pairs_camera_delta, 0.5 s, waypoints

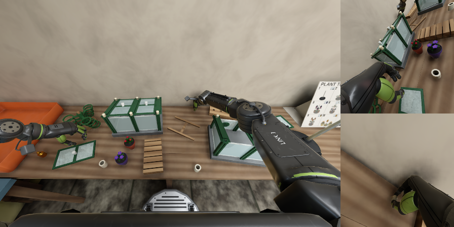R 185 -40 860, -2 66 75, 1 -75 66, 3, tips 15 33 124, 16 59 126, 7 44 66, -10 40 58, -21 40 53. L -450 131 557, 0 66 75, -65 57 -50, 29, tips 15 -25 124, 24 -69 126, 6 -69 125, -10 -40 66, -21 -39 60. Base. Head 0 49. Camera 649, 0 -66 -75

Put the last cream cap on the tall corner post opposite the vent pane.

R: position x=+7 y=-11 z=-81 rotation rx=+0.7 ry=-10.8 rz=-12.0 grip=-3 thumb thumb_x=+1 thumb_y=+6 thumb_z=-2 index index_x=+1 index_y=-6 index_z=-2 middle middle_x=+0 middle_y=+1 middle_z=+0 ring ring_x=+0 ring_y=+2 ring_z=+0 little little_x=+0 little_y=+0 little_z=+1 | L: position x=+0 y=+0 z=+0 rotation rx=+0.1 ry=+0.0 rz=+0.0 grip=-1 thumb thumb_x=+0 thumb_y=+0 thumb_z=+0 middle middle_x=+0 middle_y=+0 middle_z=+0 ring ring_x=+0 ring_y=+1 ring_z=+0 little little_x=+0 little_y=+0 little_z=+0 | base forward=+0 left=+0 turn_left=+0.0
